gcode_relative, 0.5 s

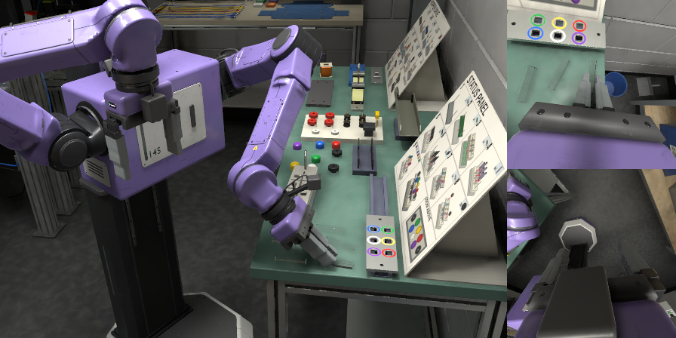R 390 -251 281, 0 0 -100, 0 -100 0, 94. L 574 -3 20, 64 30 -70, 43 -90 0, 10. Camera 1029 -677 672, -60 63 -49, 74 67 -4

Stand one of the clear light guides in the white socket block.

T2 G91 G1 X-14.9 Y13.8 Z43.2 A-2.9 B6.3 C0.3 S0.0
